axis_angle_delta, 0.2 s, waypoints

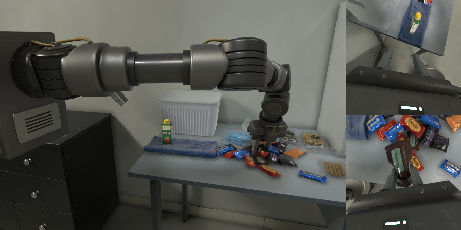R 511 -657 818, 34 16 -93, 51 -86 4, 34. L 590 -19 912, 20 -62 -75, -95 -31 0, 55. Camera -309 -697 1197, 86 40 -31, 41 -91 -2

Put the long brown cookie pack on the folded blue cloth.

right position: 1.4 3.6 0.1; rotation: 0.15 -0.01 0.99 11.1; gripper: 3.4
left position: 0.0 0.0 0.0
